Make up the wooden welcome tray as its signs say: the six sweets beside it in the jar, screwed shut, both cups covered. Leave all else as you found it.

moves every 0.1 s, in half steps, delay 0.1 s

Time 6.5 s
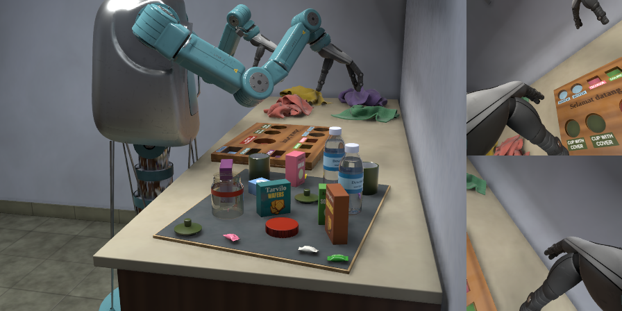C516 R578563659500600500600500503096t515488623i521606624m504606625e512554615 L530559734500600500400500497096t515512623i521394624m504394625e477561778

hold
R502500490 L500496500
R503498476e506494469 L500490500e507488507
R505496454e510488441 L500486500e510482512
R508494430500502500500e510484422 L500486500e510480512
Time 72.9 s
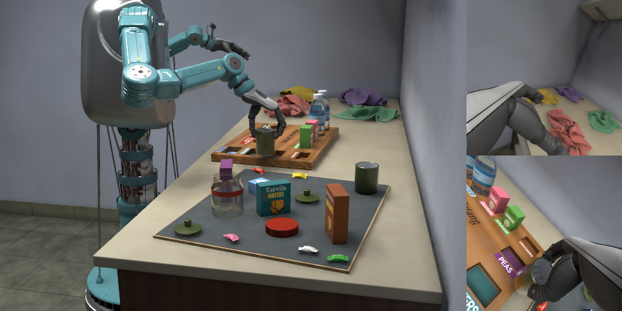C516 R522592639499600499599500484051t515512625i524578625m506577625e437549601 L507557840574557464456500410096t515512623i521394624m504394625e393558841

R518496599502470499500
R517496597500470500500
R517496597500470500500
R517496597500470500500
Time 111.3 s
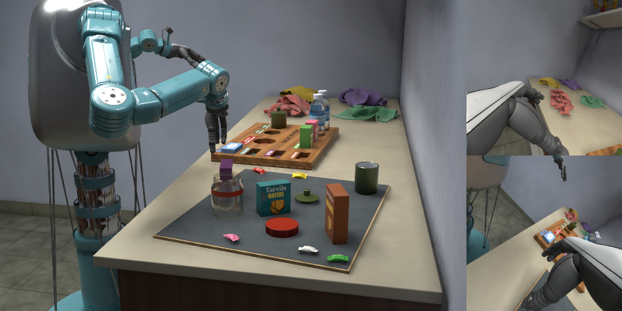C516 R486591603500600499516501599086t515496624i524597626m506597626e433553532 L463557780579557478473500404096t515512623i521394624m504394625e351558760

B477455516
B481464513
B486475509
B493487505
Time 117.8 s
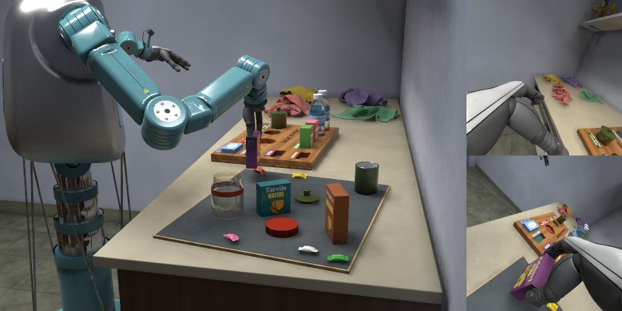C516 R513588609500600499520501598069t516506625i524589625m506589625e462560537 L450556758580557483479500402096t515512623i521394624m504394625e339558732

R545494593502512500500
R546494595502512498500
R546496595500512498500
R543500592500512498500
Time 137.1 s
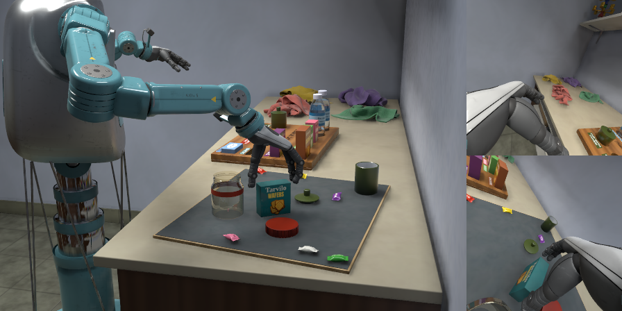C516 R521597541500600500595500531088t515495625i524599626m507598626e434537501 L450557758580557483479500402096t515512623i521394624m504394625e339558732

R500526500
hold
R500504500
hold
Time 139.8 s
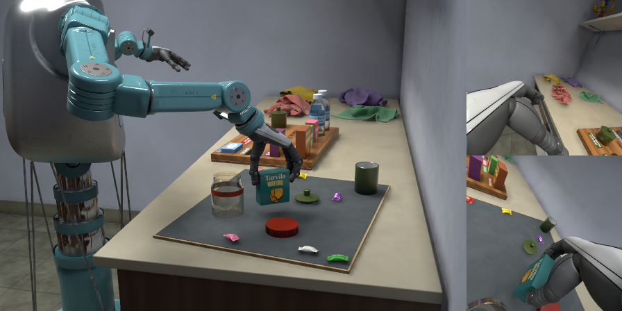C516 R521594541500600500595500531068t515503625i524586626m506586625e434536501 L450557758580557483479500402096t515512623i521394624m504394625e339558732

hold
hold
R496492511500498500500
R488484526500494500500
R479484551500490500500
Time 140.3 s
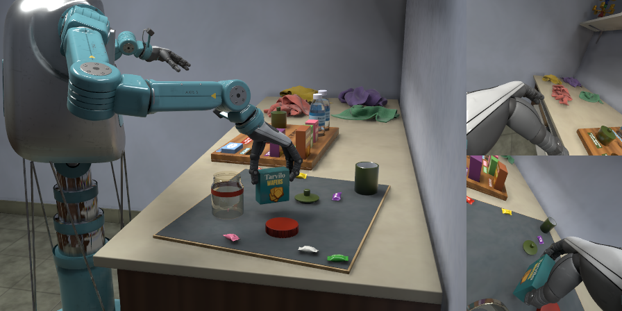C516 R520593542500600500595500531068t515503625i524586626m506586625e434536501 L450557758580557483479500402096t515512623i521394624m504394625e339558732

R470488570500488500500
R465494586500484500500
R462496594500480500500
R463498598500478500500t499510500m500496499
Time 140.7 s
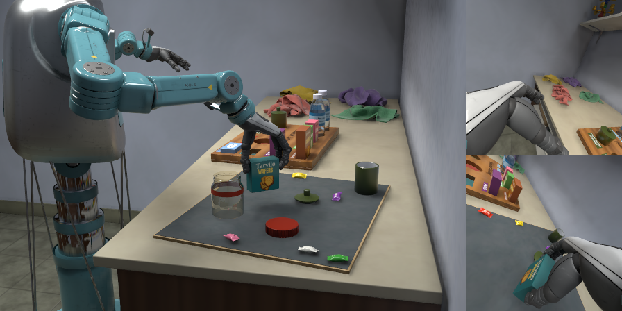C516 R515591556500600500592500540068t515503625i524586626m506586625e435536501 L450557758580557483479500402096t515512623i521394624m504394625e339558732

R465498598500478502500
R471498599500476502500
R475498600500476500500
R479500599502476500500
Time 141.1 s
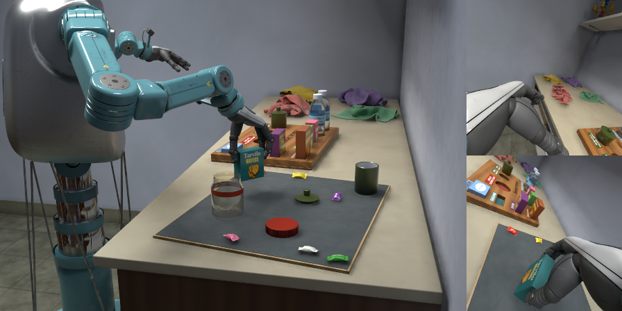C516 R507590576499600499584501554068t514504624i524586626m506586625e441544507 L450557758580557483479500402096t515512623i521394624m504394625e339558732

R483500599502474502500
R489498599500474502500
R496498600500474500500
R500498602500474500500
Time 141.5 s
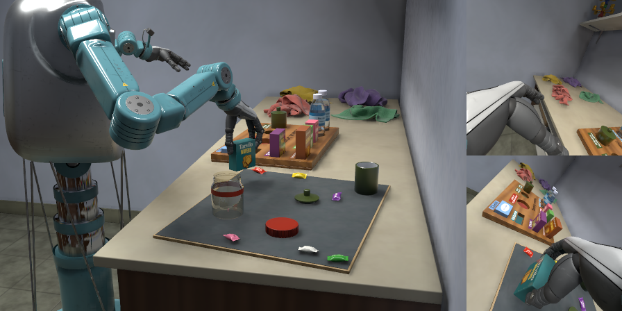C516 R504590597499600499573501569068t514504624i524586626m506586625e450556520 L450556758580557483479500402096t515512623i521394624m504394625e339558732

R502498601500476500500
R508498600500476500500
R512500601500476502500
R518500600502476502500t501509501
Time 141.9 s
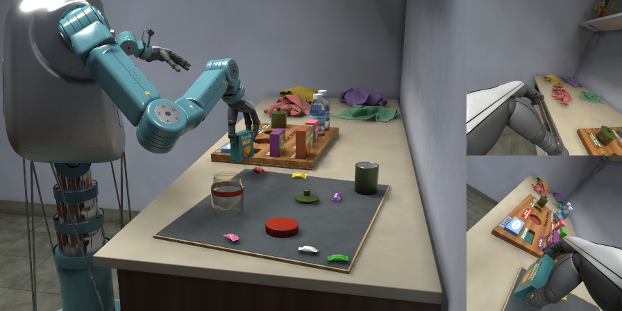C516 R504590619499600499559502581068t514504624i524586626m506586625e461562538 L450557758580557483479500402096t515512623i521394624m504394625e339558732

R522498600502478500500
R526498601502480500500
R526500601500482500500
R524506591500484498500
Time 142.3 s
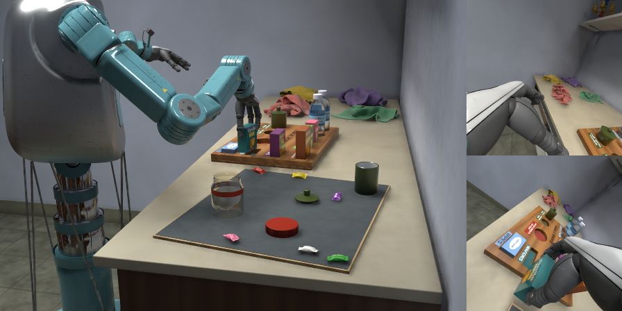C516 R509590640498600499545502590068t514503625i524586626m506586625e469562558 L450556758580557483479500402096t515512623i521394624m504394625e339558732

R520512576502488498500
R512520547502492500500
R508524521
R503518506
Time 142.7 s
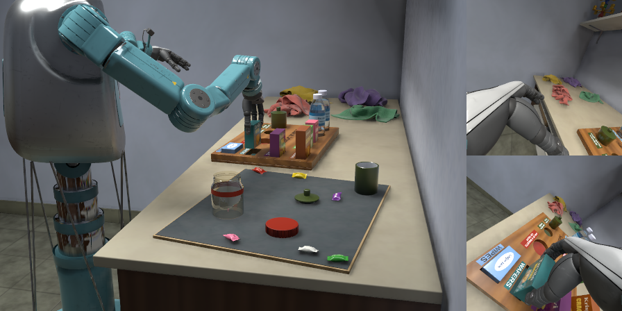C516 R513592656498600498536502593068t514503625i524586626m506586625e473560573 L450557758580557483479500402096t515512623i521394624m504394625e339558732

hold
R500500500
hold
R500500500
R498508498502498500500
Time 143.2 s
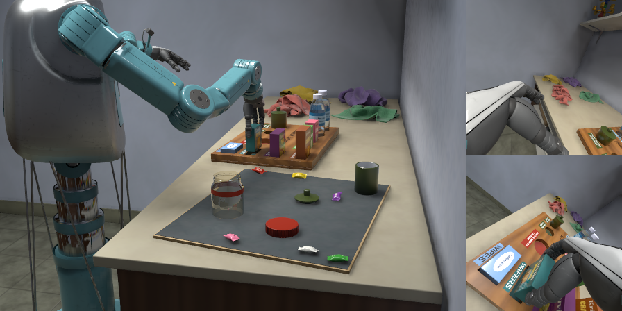C516 R513595657498600499536502593068t514503625i524586626m506586625e472560574 L450557758580557483479500402096t515512623i521394624m504394625e339558732

R495516497504498501500
R497522496
R500522498
R500520500
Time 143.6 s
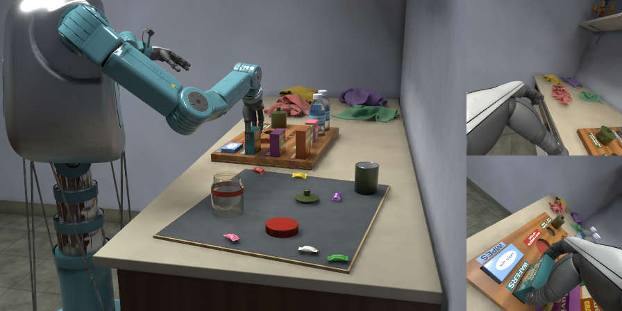C516 R513598657498600501535500594068t514503625i524586626m506586625e471562573 L450557758580557483479500402096t515512623i521394624m504394625e339558732

R498516500
R500510500t502509500m500496500
hold
hold
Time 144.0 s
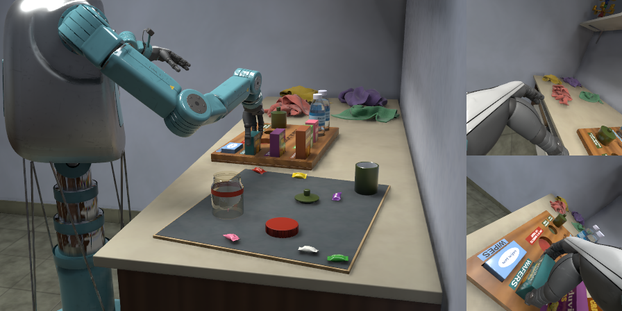C516 R513601657498600501535500594068t515503625i524586626m506586625e470563573 L450557758580557483479500402096t515512623i521394624m504394625e339558732

hold
Rt500507500i499496500m500497500
R500500500t500502500i500499500m500499500
Rt500499500i500501500m500501500
Rt500499500i500501500m500502500
Rt500499500i500502500m500502500
Rt500498500i500502500m500502500
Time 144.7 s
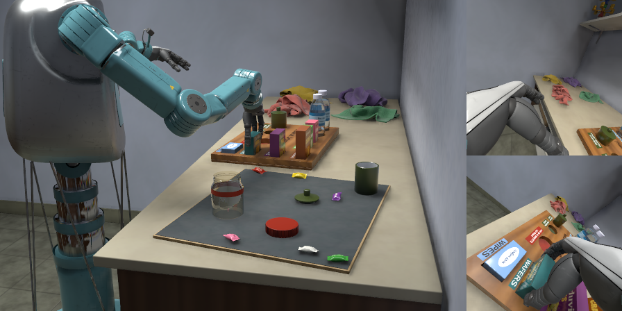C516 R513601657498600501535500594072t515501624i524588626m506588625e470563573 L450557758580557483479500402096t515512623i521394624m504394625e339558732

Rt500494500i500508500m500507500
Rm500508500
Rt500498500
Rt500501500m500502500
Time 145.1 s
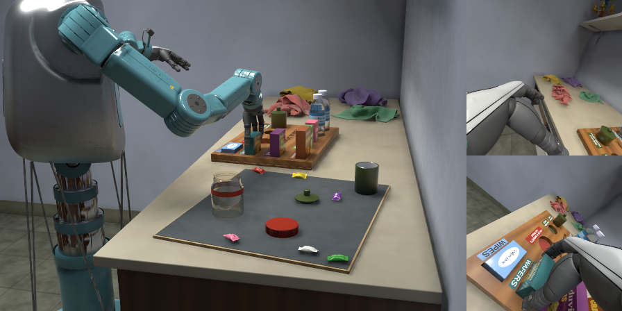C516 R513601657498600501535500594085t515495624i524595626m507595625e470563573 L450557758580557483479500402096t515512623i521394624m504394625e339558732

R500498500t500502500
R500490500
R500478500
R500466500
R500458500
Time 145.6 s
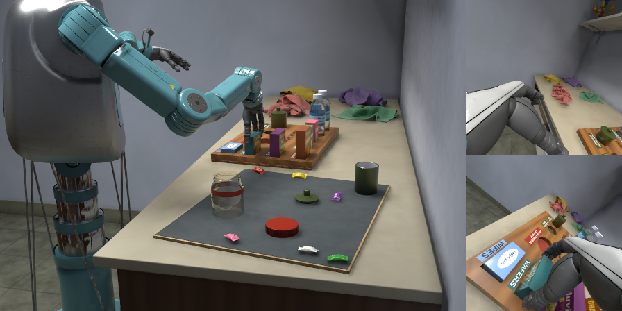C516 R513599657498600501535500594083t515497624i524596626m507596625e471562573 L450557758580557483479500402096t515512623i521394624m504394625e339558732

R500460500
R500472500
R500486500
hold
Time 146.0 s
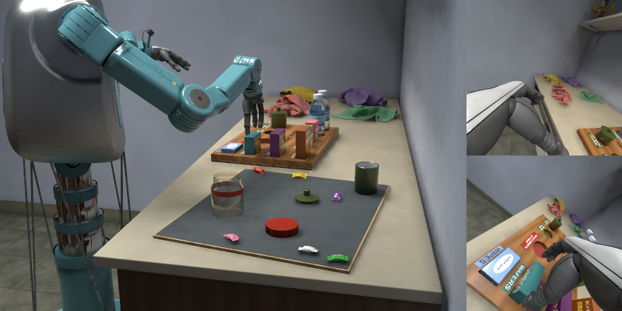C516 R513591657498600501535500594083t515498624i524596626m507596625e473560573 L450557758580557483479500402096t515512623i521394624m504394625e339558732

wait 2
Ri500501500m500499500
Rt500497500i498504500m499486498
Rt500494499i495507499m498461482
Rt500492499i493507499m499455463
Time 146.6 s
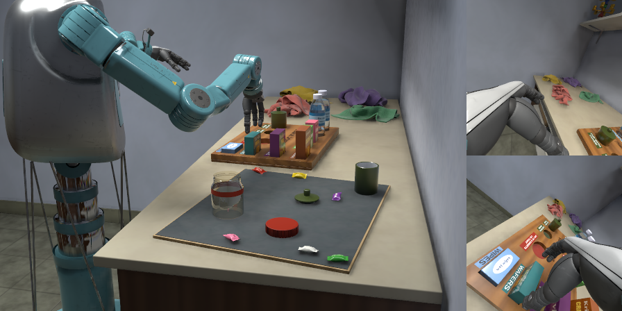C516 R513591657498600501535500594083t515497624i523598626m506592625e473560573 L450557758580557483479500402096t515512623i521394624m504394625e339558732

Rt500493499i494505499m501467454
hold
hold
hold
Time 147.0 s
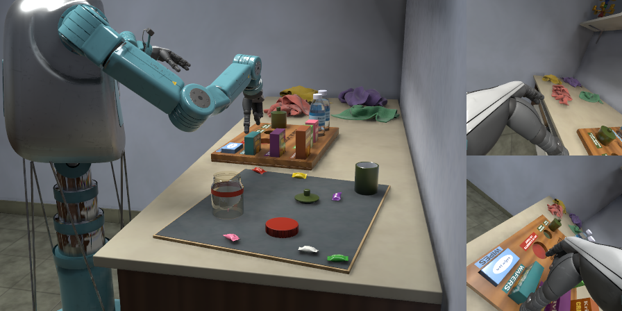C516 R513591657498600501535500594071t515488623i516605624m506545578e473560573 L450557758580557483479500402096t515512623i521394624m504394625e339558732

Ri500502499
hold
hold
hold
R502490489500502500500
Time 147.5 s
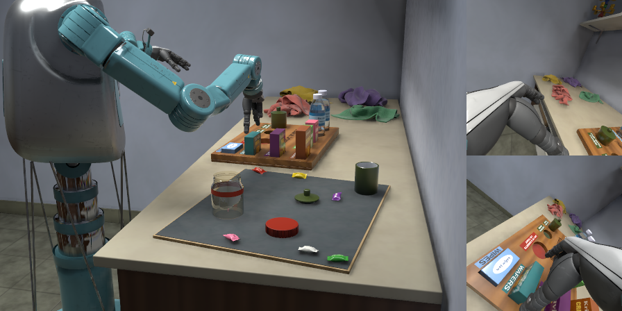C516 R513591657498600501535500594070t515488623i516602625m506544575e473560573 L450557758580557483479500402096t515512623i521394624m504394625e339558732

R503482473500504500500t500507501i500498500
R509482448500508500500t500513501i500492500
R513488425500512500500t500514500i500490500
R514490408500516498500t500512495i500493498
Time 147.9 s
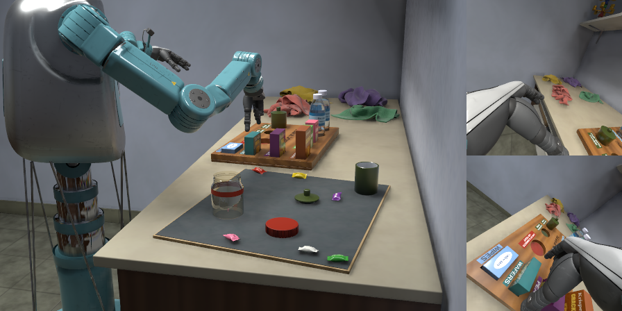C516 R514588651498600501538500593060t516495624i516597626m506544575e473559568 L450557758580557483479500402096t515512623i521394624m504394625e339558732

R515492402498520498500t499511489i499491490
R517498400498522500500t500512484i500488482
R517508401500522500500t501510487i501490484
R514530410500520500500i501491492
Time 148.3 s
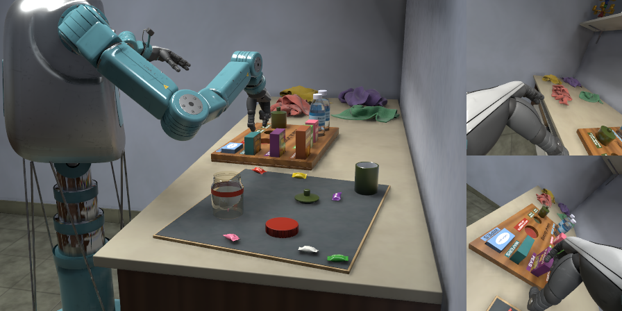C516 R517586631499600501550500587035t516512614i515581616m506544575e470560552 L450557758580557483479500402096t515512623i521394624m504394625e339558732

R511552425498520500500i500497498
R508570452498518500500t500503500i500499500
R506578475498514498500t500503499i500498499m500500499
R500566490500510498500t500502500i500498500
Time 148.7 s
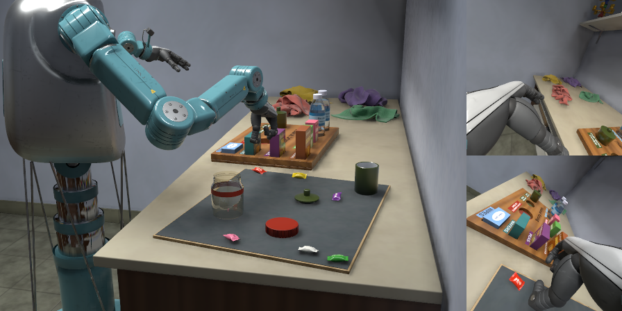C516 R519596615499600500562500578026t516518607i516574608m506544575e462562540 L450557758580557483479500402096t515512623i521394624m504394625e339558732

R499546496500506500500t500500499
R500522500t500502500i500497500m500500498
Rt500499500i500499500m500500501
Rt500501500i500498499m500499500
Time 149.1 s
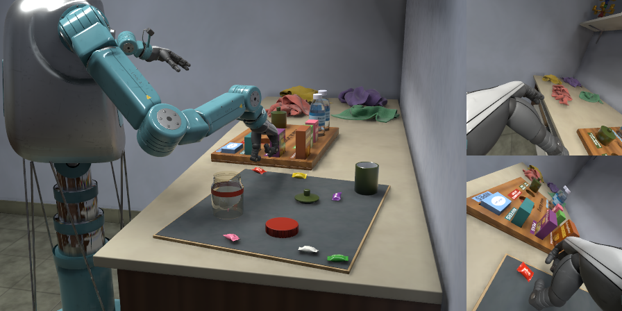C516 R520606614499600500566500575022t516521606i517572608m506544573e459565540 L450557758580557483479500402096t515512623i521394624m504394625e339558732

Ri500501500m500500501
R498502502
R493512507
R488526510
R484536513
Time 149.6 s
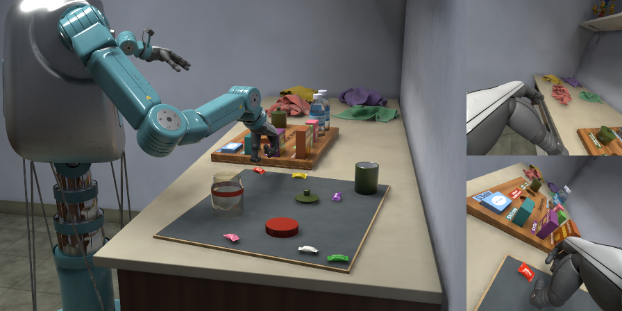C516 R519607614499600500566500575021t516522606i517572607m506544574e459566540 L450557758580557483479500402096t515512623i521394624m504394625e339558732

R486542511
R489538508
R496528503
hold
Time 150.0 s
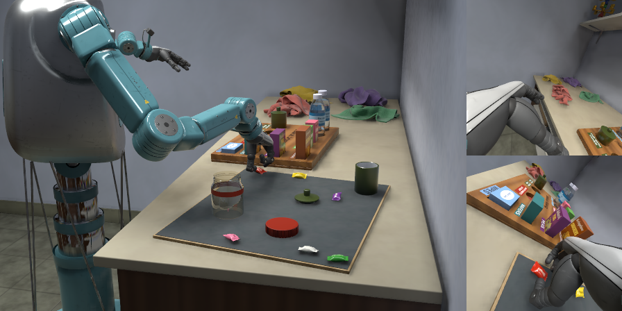C516 R516615617499600500566500575021t516522606i517572607m506544574e456569542 L450557758580557483479500402096t515512623i521394624m504394625e339558732

hold
R500500500
Rt501505500i501495500
hold
Ri500495500
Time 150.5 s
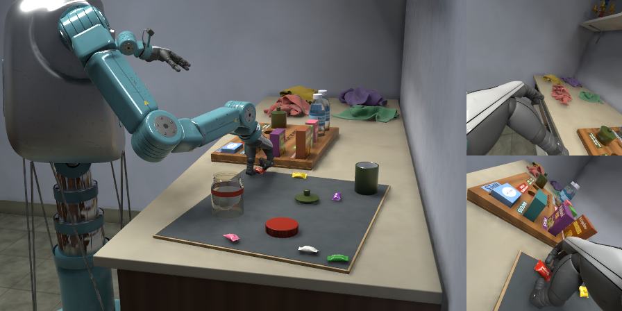C516 R516617617499600500566500575020t517523606i517571607m506544574e455569542 L450557758580557483479500402096t515512623i521394624m504394625e339558732

Ri500495500
Rt500501500i500495500
Rt500502500i500495500
Rt500503500i500495500
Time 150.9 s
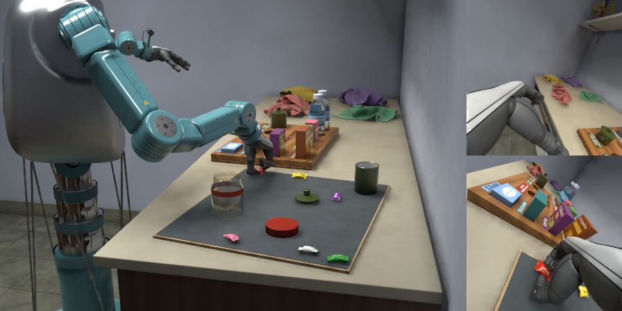C516 R516617617499600500566500575012t517527606i518564608m506544574e455569542 L450557758580557483479500402096t515512623i521394624m504394625e339558732

Rt500504500i500495500
Rt500499500i500499500
Rt500501499i500498498m500500499
Rt501503498i501497497m500500497
